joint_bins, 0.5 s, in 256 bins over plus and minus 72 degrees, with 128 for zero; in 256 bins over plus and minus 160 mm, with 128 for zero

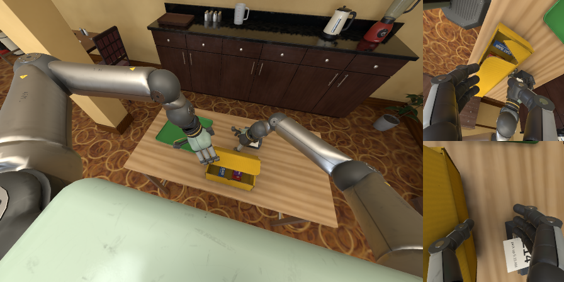R joints 55 21 -73 74 -58 -25 127, 604 -5 103, 23 33 -92, 97 -9 21, 69, tips 0 -44 145, 23 42 147, 0 43 147, -23 43 147. L joints 91 50 -92 137 -69 -5 21, 391 100 304, 9 -33 -94, 91 42 -6, 50, tips 0 35 145, 23 -33 147, 0 -33 147, -23 -33 147. Torso joints 866. Base. Head 16 56. Camera 123 22 801, 53 15 -83, 27 -96 0

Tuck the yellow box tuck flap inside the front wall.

128 128 128 129 128 128 129 145 128 127 128 128 128 128 128 128 128 128 128 128 149 65 107 112 113 113 137 101 128 128 128 128 128 128 128 128 128 128 128 128 127 128 128 128 128 128
